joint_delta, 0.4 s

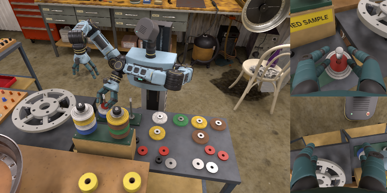R joints 13 137 16 108 -36 99 114, 329 -316 984, 0 0 -100, 0 100 0, 112, tips 19 -66 131, 19 66 131, -19 66 131, -19 -66 131. L joints 114 -2 -88 99 -117 86 -1, 449 -153 897, 74 -20 -64, -26 -96 0, 41, tips 19 28 131, 19 -29 131, -19 -29 131, -19 30 131. Torso joints 440. Base. Camera 1088 273 1610, -71 -21 -67, -29 96 1

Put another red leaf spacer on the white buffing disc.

L496500496502497497503520t500510500i500490500m500496500r500504499 B500500500
